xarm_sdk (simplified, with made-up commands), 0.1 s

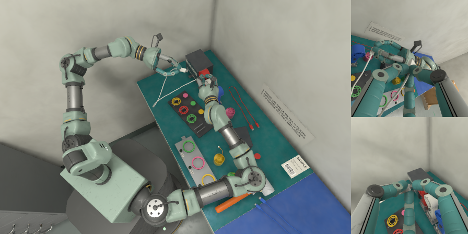R 642 -45 344, 72 67 -19, 43 -64 -64, 10, tips 0 -12 146, 12 7 146, -11 6 146. L 542 33 467, 30 -91 -30, -9 -33 94, 2, tips 0 6 146, 7 -5 147, -10 -7 146. Base. Camera 98 -340 1116, 33 33 -88, 58 -81 -8
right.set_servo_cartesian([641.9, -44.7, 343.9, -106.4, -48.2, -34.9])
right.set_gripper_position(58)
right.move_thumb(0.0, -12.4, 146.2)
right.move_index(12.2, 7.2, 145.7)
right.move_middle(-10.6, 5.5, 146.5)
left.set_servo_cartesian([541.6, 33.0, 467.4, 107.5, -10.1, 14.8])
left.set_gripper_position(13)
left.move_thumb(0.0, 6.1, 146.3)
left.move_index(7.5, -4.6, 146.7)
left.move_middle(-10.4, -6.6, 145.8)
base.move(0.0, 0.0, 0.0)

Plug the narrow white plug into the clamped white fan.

right.set_servo_cartesian([642.1, -44.7, 343.8, -106.5, -48.2, -34.9])
right.set_gripper_position(0)
right.move_thumb(0.0, -6.9, 144.4)
right.move_index(7.3, 4.1, 143.9)
right.move_middle(-4.3, 0.9, 143.5)
left.set_servo_cartesian([541.8, 33.0, 467.3, 107.5, -10.1, 14.9])
left.set_gripper_position(0)
left.move_thumb(0.0, 0.1, 143.3)
left.move_index(-0.6, 0.4, 141.7)
left.move_middle(-4.4, -2.4, 142.8)
base.move(-3.0, -3.9, -3.1)
